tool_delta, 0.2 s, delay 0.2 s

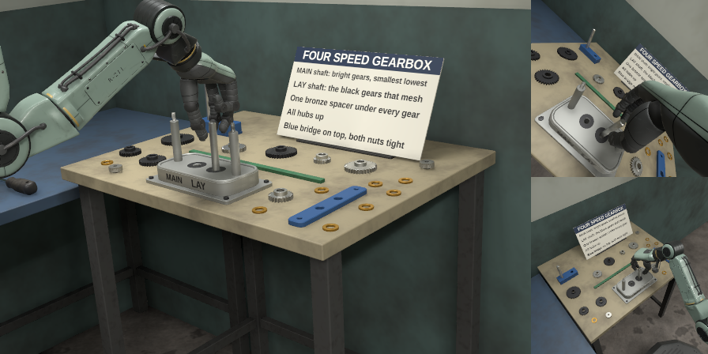R -131 370 1421, 4 100 4, 54 -5 84, 31, tips 20 31 148, 31 81 150, 8 82 149, -13 48 80. Base. Camera 494, -2 32 95, 100 6 0

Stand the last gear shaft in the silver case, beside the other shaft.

R511517452500500500499t500500500i499500499m500500500r500500500 B500500500
